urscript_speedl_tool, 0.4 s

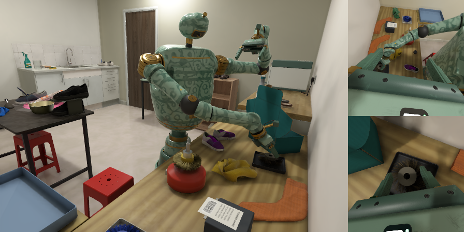R 495 458 868, 63 77 8, 13 -1 -99, 69. L 382 22 1060, -48 60 -64, -76 8 65, 110. Base. Camera 527, 1 32 95, 100 -3 0

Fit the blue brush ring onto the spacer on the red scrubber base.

speedl(in_tool([-0.068, 0.107, -0.145, -0.20, 0.00, 0.23]), a=5) # right
rq_move(100) # right
speedl(in_tool([0.000, 0.000, 0.000, 0.00, 0.00, 0.00]), a=5) # left
rq_move(0) # left
set_base([0.000, 0.000, 0.000])
